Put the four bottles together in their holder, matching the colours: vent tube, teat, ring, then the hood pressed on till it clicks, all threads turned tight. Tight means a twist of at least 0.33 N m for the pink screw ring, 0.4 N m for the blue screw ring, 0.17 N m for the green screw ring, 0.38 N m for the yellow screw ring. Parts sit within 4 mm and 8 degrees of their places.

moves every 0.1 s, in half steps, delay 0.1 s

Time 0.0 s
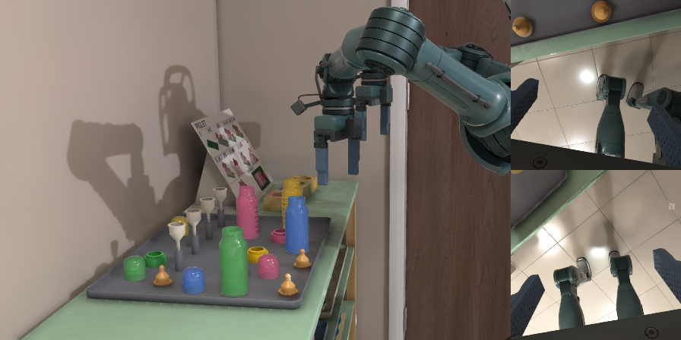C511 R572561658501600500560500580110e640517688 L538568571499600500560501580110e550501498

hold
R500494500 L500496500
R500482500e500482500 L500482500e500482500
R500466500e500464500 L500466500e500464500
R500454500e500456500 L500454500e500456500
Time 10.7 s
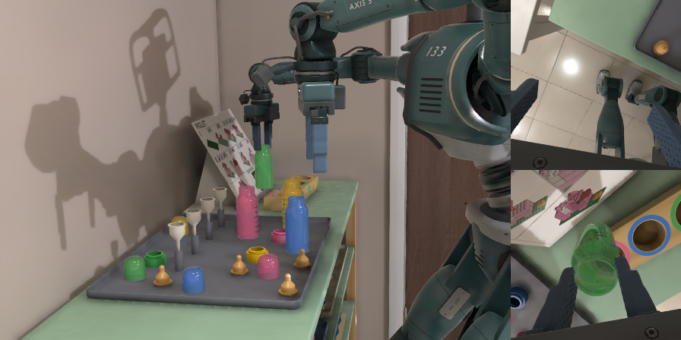C511 R502576721501600500562500579039e575517703 L522548503500600499499501600110e576481452

hold
hold
B499495496
R500500500500498500500 B498488490
B497480484
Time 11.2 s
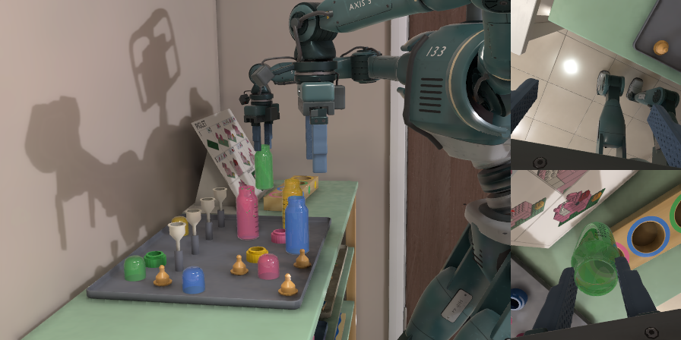C511 R503576722501600500562499578039e575517704 L521548504500600500499500600110e575481453

B496474480
B495471477
B495470477
B496473479
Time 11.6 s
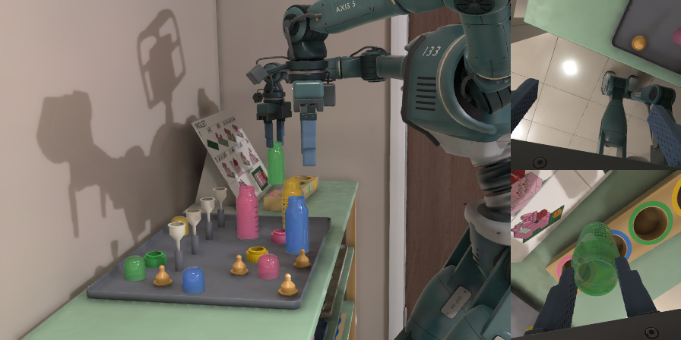C511 R513577739501600500566500575039e585517716 L519548520500600499505501600110e570481466

B497479483
B498486489
B499494495
hold
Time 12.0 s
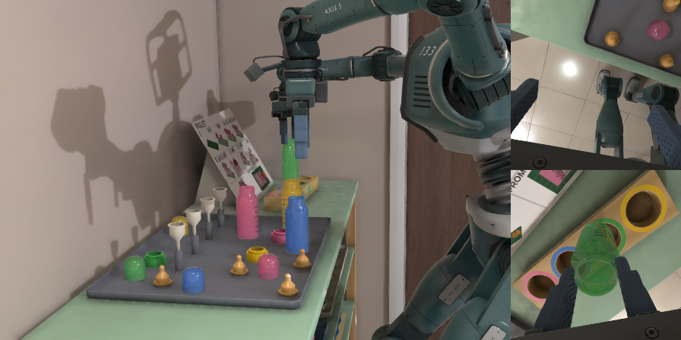C511 R524577754500600500570500572039e594517727 L518548535500600499510501599110e566481478

hold
hold
hold
hold
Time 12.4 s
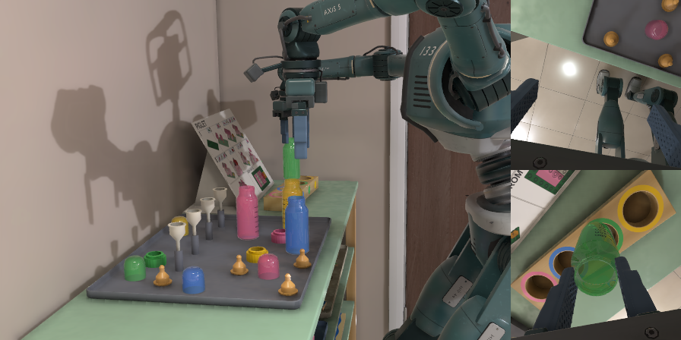C511 R524577754501600500570500572039e594517728 L518548535500600499510501599110e566481478

hold
R512516498
R522534496
R518546497
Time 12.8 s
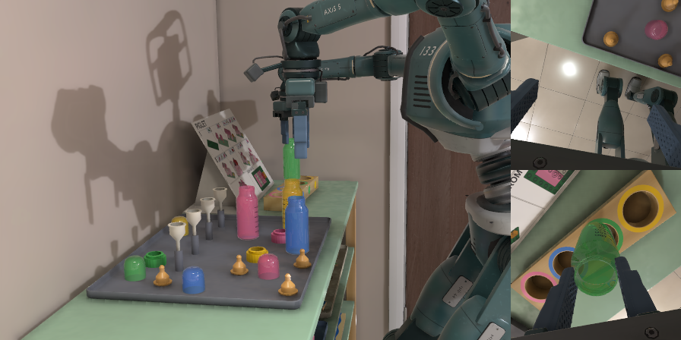C511 R525578754500600500570500572039e595517728 L518548535500600499510501599110e566481478

R506546500
R501550502
R497552503
hold
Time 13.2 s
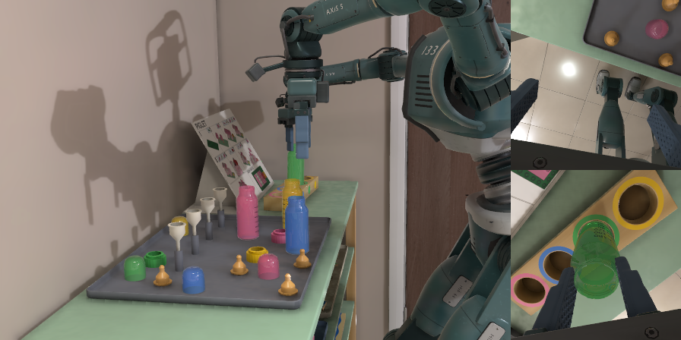C511 R528582753500600500570500571039e597519728 L519548534499600500511500599110e566481478

R496552506
hold
hold
R496528506
R496504506
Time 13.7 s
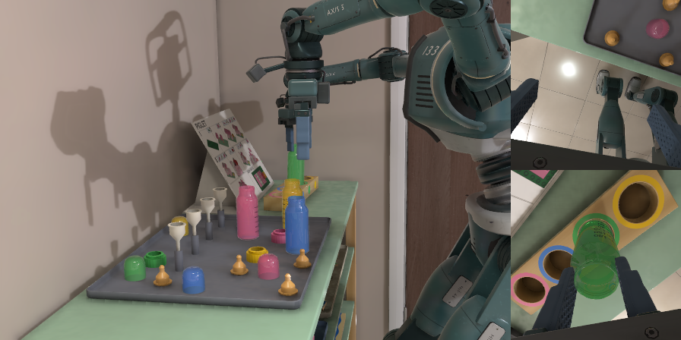C511 R528583753500600500571500571039e597519728 L519548534499600500510500599110e566481478

R498480505
R499460503
R502464499
hold
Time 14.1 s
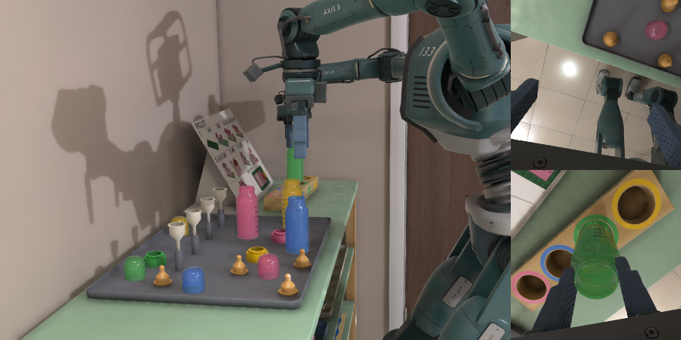C511 R527578753500600500570500571039e598518728 L518548535500600499510501599110e566482478

R498500501
hold
hold
hold
R502518495
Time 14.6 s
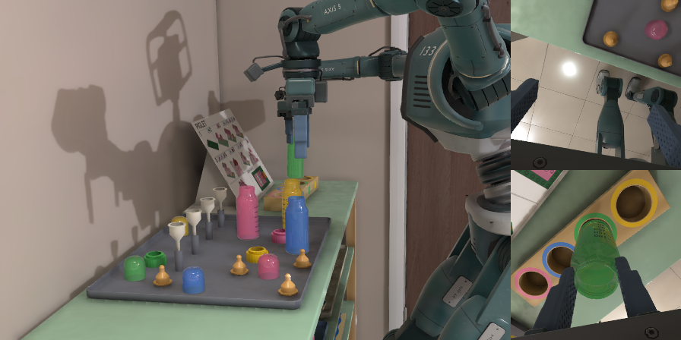C511 R528576753500600500570500571039e598518728 L518548535500600499510501599110e566481478

R505538492
R505546496
R502546499
R502546499
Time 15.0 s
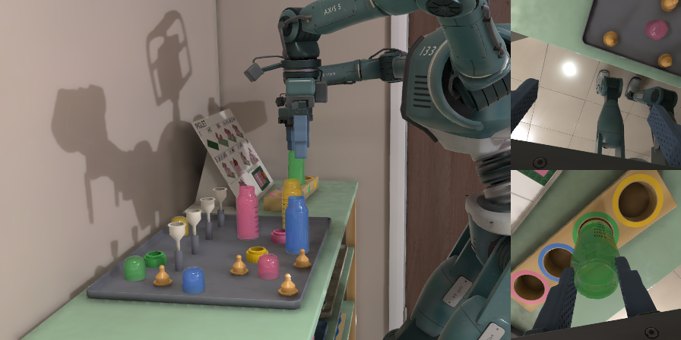C511 R528582752500600500570500571039e599519729 L518548535500600499510501599110e566481478

R504554499
R506556498
hold
R507554495
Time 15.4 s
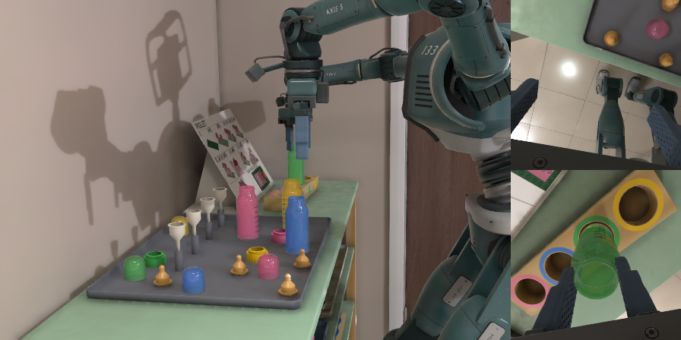C511 R528582753498600502570500571039e598519728 L519548534499600500510500599110e566481478

hold
R506550493
R508530493
R509506495
R507482495
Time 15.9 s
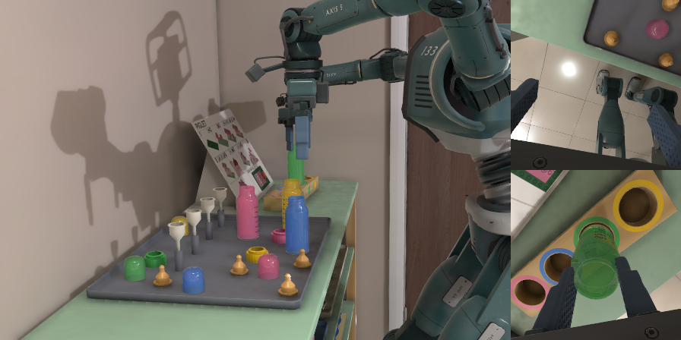C511 R528582753498600502570500571039e599519729 L519548534500600500510500599110e566482478

R506462498
R502464499
hold
hold
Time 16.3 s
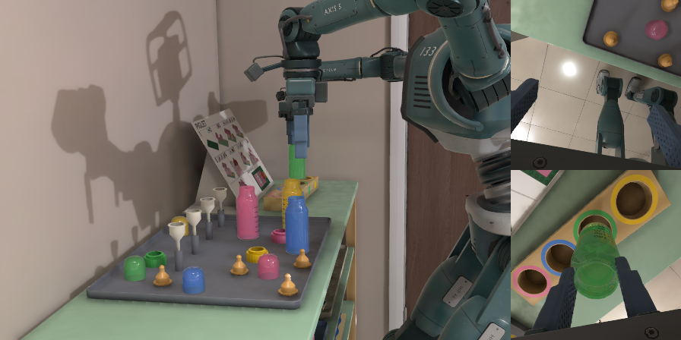C511 R529577752500600500570500572039e600518729 L518548535500600499510501599110e566481478

hold
R496520500
R494538500
R494548502
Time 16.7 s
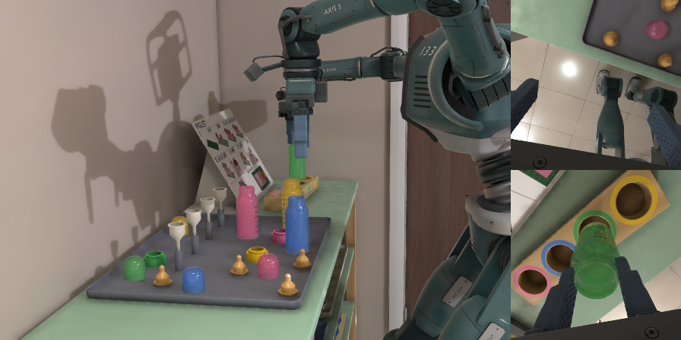C511 R528578753501600500570500571039e599518729 L518548535500600499510501599110e566481478

R498546501
R499538498
R499524498
R500512500e496496500
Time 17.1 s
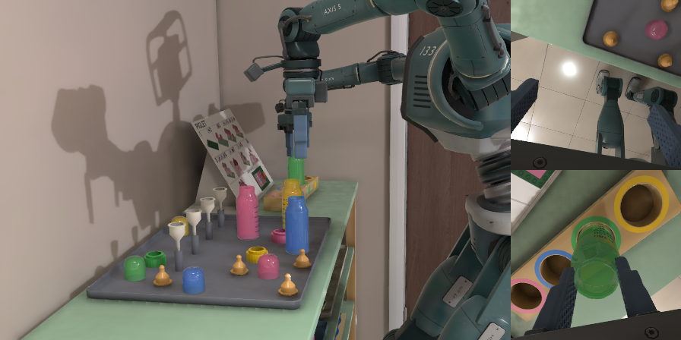C511 R528587753500600500570500571039e598520728 L518548535500600499510501599110e566481478

hold
R500500500
hold
hold
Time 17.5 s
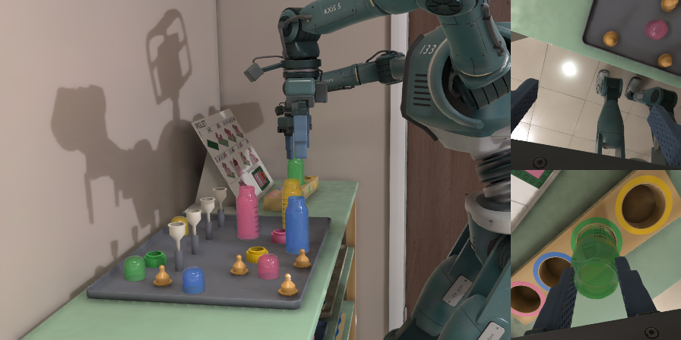C511 R528589753500600500570500571039e597520728 L518548535500600499510501599110e566481478

R501502497
R501506497
hold
hold
R500502500497500499519
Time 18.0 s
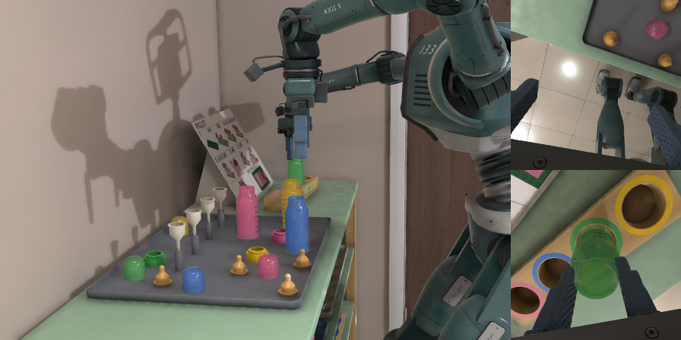C511 R528589753500600501570499571039e597520728 L518548535500600499510501599110e566481478

hold
R500502500500500500500
hold
R500494500
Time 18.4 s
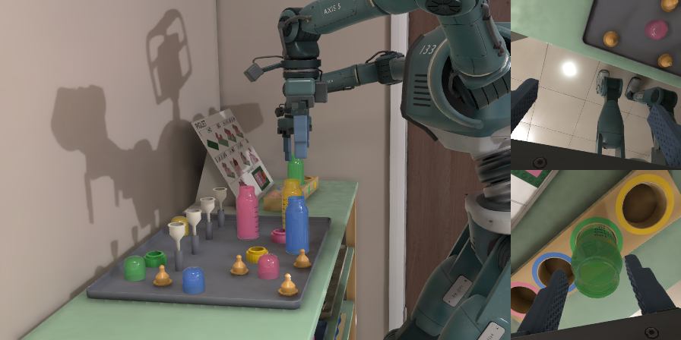C511 R528590753501600500570500572058e597520728 L518548535500600499510501599110e566481478

R500472496
R498452484
R495458448
R490474414
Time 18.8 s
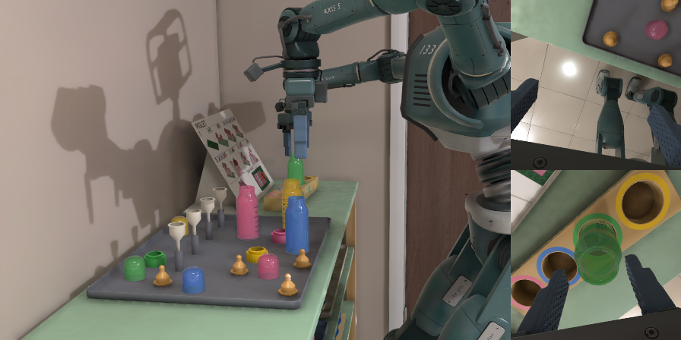C511 R528584751501600500570500571058e598519728 L518548535500600499510501599110e566481478

R488488397
R489496393
R490502390498500501500
R488502391
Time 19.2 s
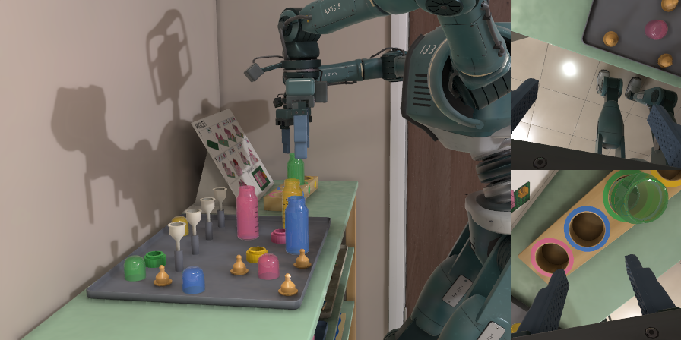C511 R526581730500600501570499571058e600518729 L518548535500600499510501599110e566481478

R488502391e474494495 Le501500502
R489502393500502500500e467492493
R489500393e460496492
R489500393e453498488
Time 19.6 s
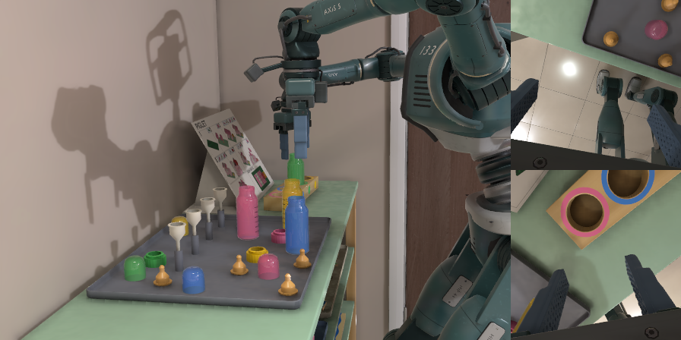C511 R524581706500600501570500571058e595518728 L518548535500600499510501599110e566481478

R489500393e447496484
R490502390
R490502390
R489500393
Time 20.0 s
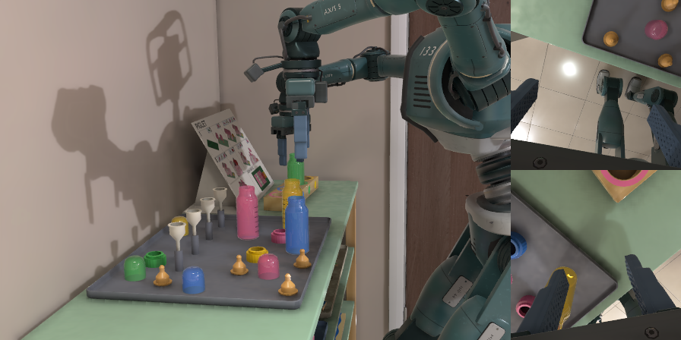C511 R522581683500600501571499571058e583517724 L518548535500600499510501599110e566481478

R489500399
R491502411
R494508440
R498514467
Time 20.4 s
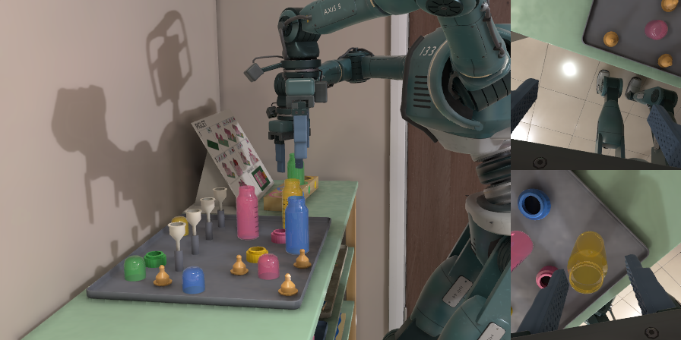C511 R520581661500600501571499571058e569517717 L518548535500600499510501599110e566481478

R500510489
R499504498
hold
hold
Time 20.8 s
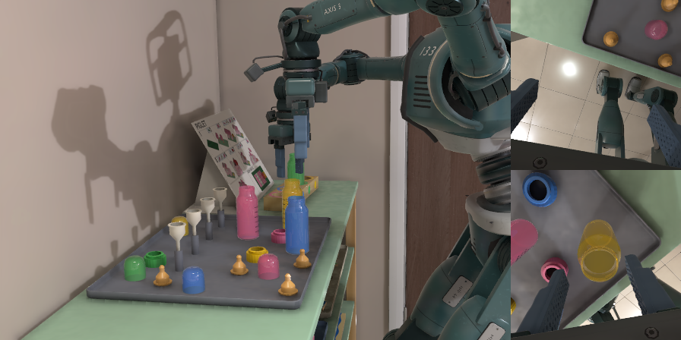C511 R519583657500600500571500571058e566518715 L518548535500600499510501599110e566481478

R503512501
R507526502e503504503
R507530502e503504503
R503524501
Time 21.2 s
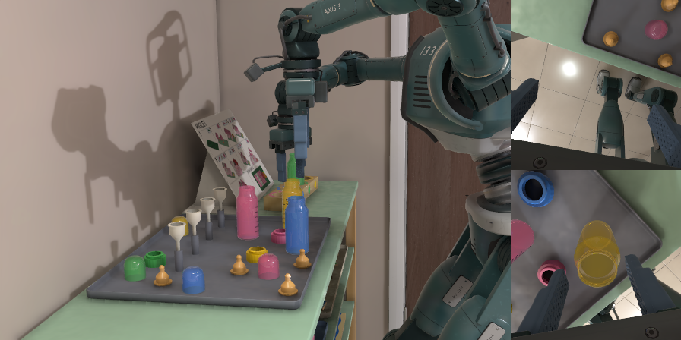C511 R520587657500600500571500571058e566519715 L518548535500600499510501599110e566481478

R500514500
hold
hold
R500500500498500501477
hold
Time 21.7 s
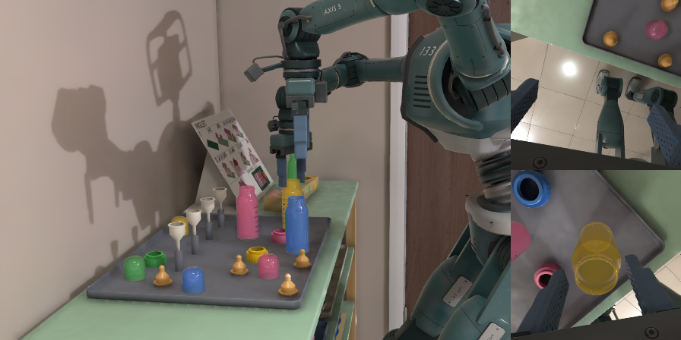C511 R520589657500600500571500571058e566520715 L518548535500600499510501599110e566481478

hold
hold
hold
hold
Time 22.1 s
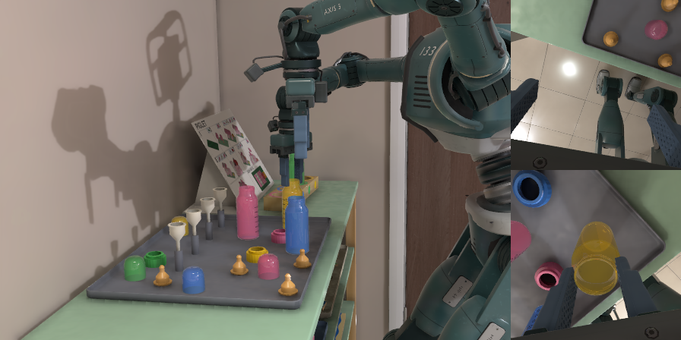C511 R520589657500600500571501571039e566520715 L518548535500600499510501599110e566481478

R501496502502502499495
R500476506
R502454516
R507446547498502501500
R510448576497506499500
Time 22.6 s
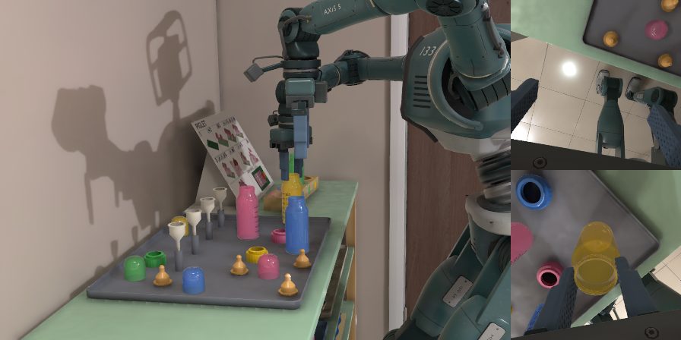C511 R521584659500600500571500570039e568518716 L518548535500600499510501599110e566481478

R512456592499506498500
R513462596502506499500
R514464597502506499500
R512464598500506500500
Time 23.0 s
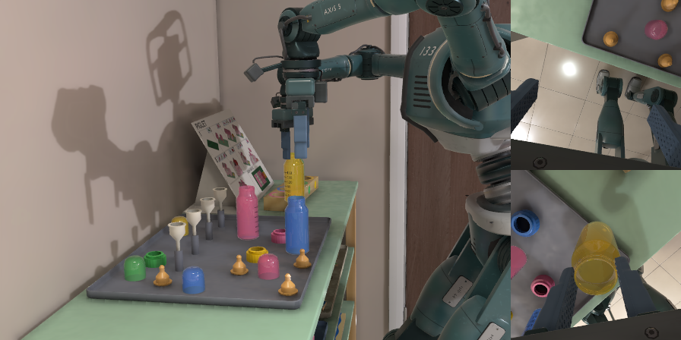C511 R523574677500600499574500567039e582516724 L518548535500600499510501599110e566481478

R513464596500508500500
R513464596502508499500
R513464596502506499500
R512464598500506500500
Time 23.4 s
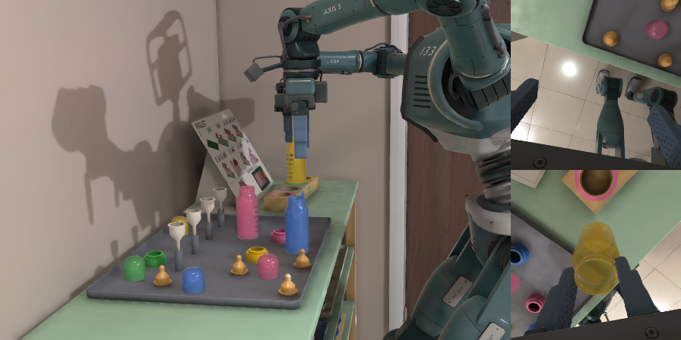C511 R525566698500600500578500563039e594515728 L518548535500600499510501599110e566481478

R512464598500506500500
R511464596502506499500
R513466596502508499500
R513468596500508500500e515490499
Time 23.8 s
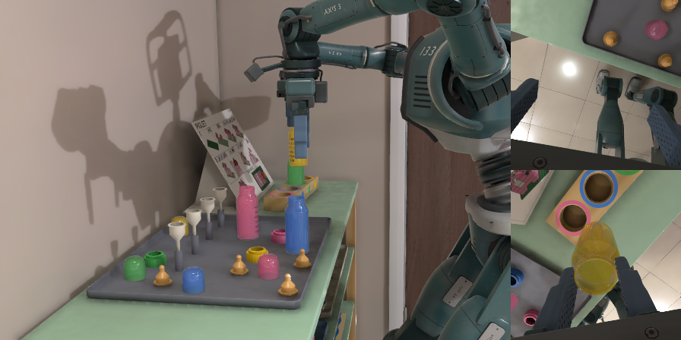C511 R528558720500600499580500560039e601515729 L518548535500600499510501599110e566481478

R514474597500506500500
R512482598503506501500
R514490602503506501500
R514496602502508499500
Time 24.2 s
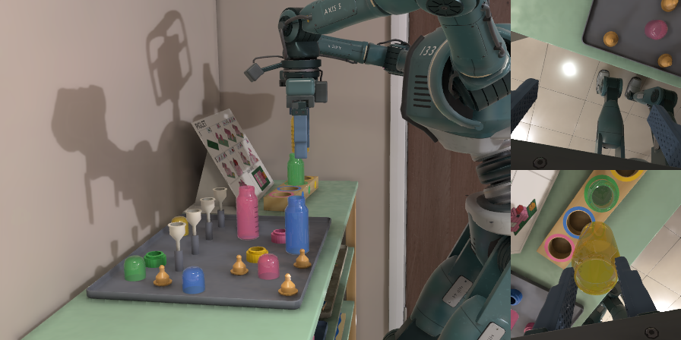C511 R531553741500600499583500555039e603514729 L518548535500600499510501599110e566481478

R513510600502508499500
R511526594502506499500
R509552578502504499500
R504576556503504501500
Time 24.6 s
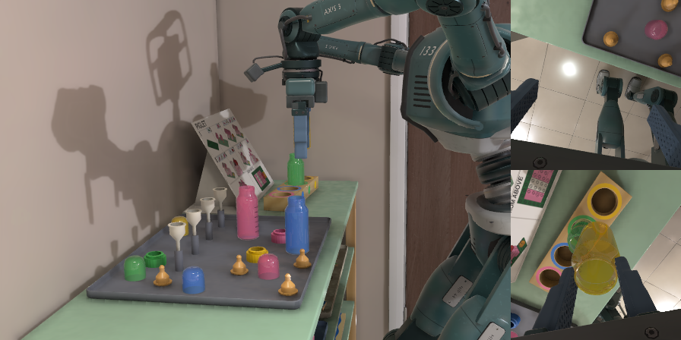C511 R533554763500600499586500551039e598513728 L518548535500600499510501599110e566481478

R502586533
R500582517
R499564509
R500542504
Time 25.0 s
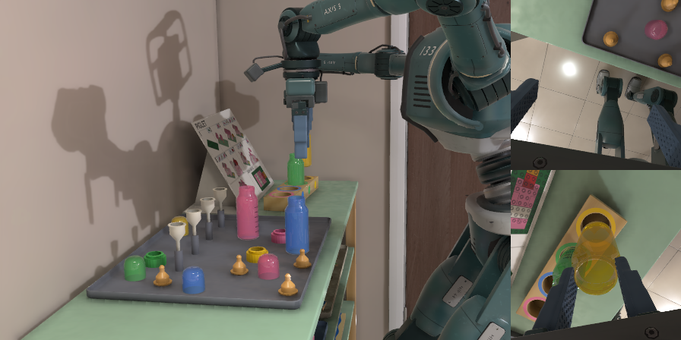C511 R534572772500600500587500549039e595517728 L518548535500600499510501599110e566481478

R499520503
hold
R500500500
hold
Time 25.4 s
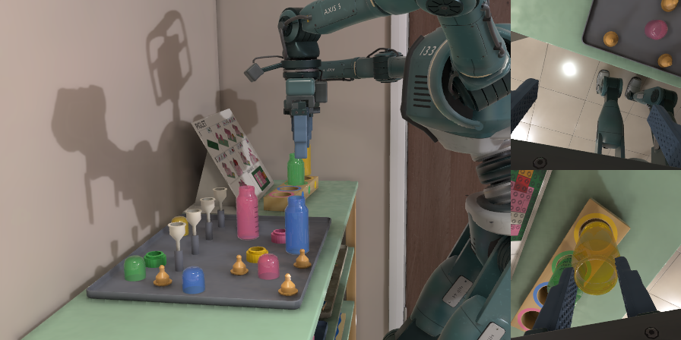C511 R534577772500600500587500549039e595519728 L518548535500600499510501599110e566481478

R500502500
R497518499
R496536500
R498544501
R500542500
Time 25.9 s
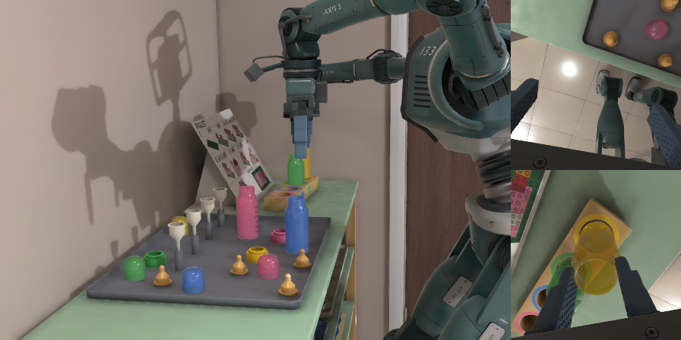C511 R534581772500600500587500549039e594520727 L518548535500600499510501599110e566481478

R500534500
R499524498
hold
R500506500
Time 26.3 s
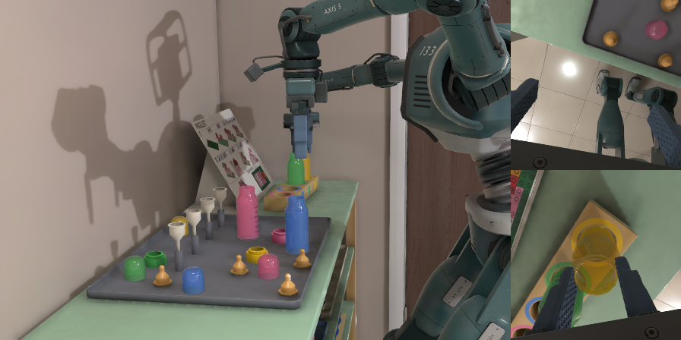C511 R534588772500600500587500549039e593522727 L518548535500600499510501599110e566481478

hold
hold
R500504500
R500500500499500498519
hold
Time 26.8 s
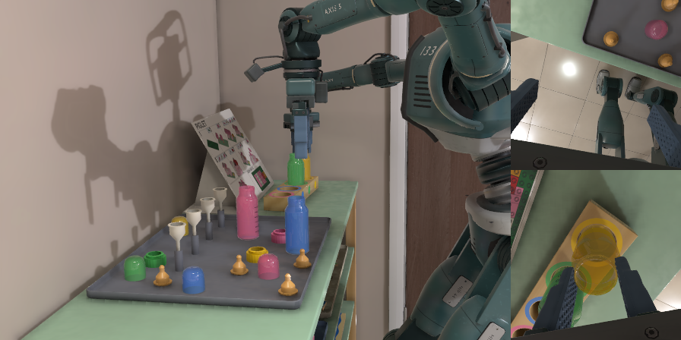C511 R534588772500600500587500549039e593522727 L518548535500600499510501599110e566481478

hold
hold
R499494498
R498474494
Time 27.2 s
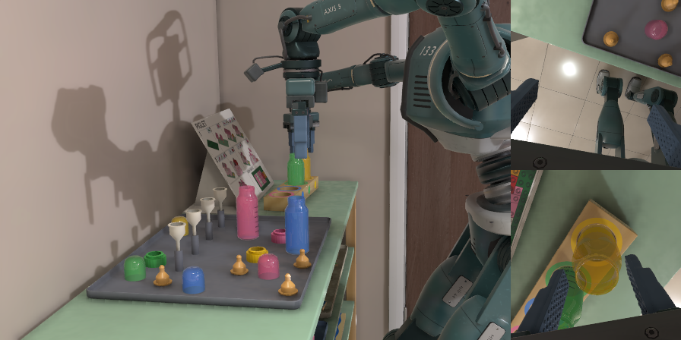C511 R534588772500600500587500549058e592522727 L518548535500600499510501599110e566481478

R499454485
R496458450
R491476416
R489490399
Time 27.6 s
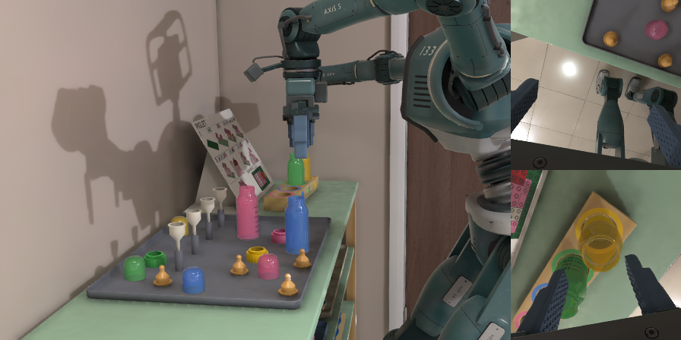C511 R533581767500600500587500549058e597520728 L518548535500600499510501599110e566481478

R489496393
R491502392
R489502393
R489502393498502501500e503492501 Le500500500
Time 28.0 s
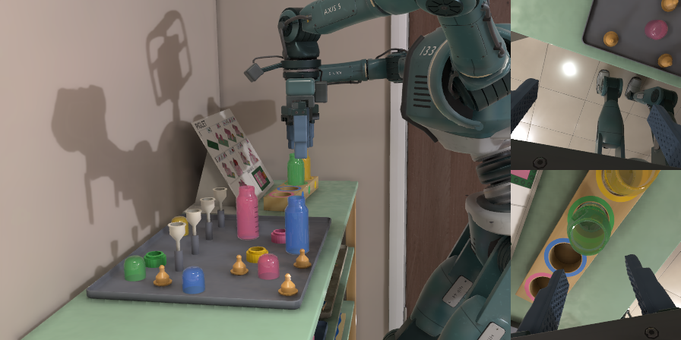C511 R531580744500600500587500549058e605519729 L518548535500600499510501599110e566481478

R488502391
R489500393
R488502391
R489502395
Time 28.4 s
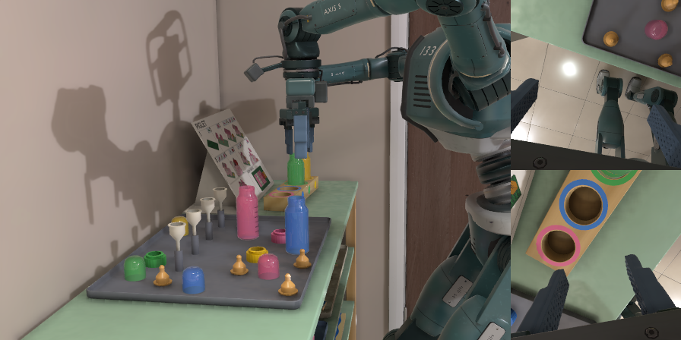C511 R529580721500600500587500548058e604518729 L518548535500600499510501599110e566481478

R489502393
R489502393
R489500395
R489500395e439494487
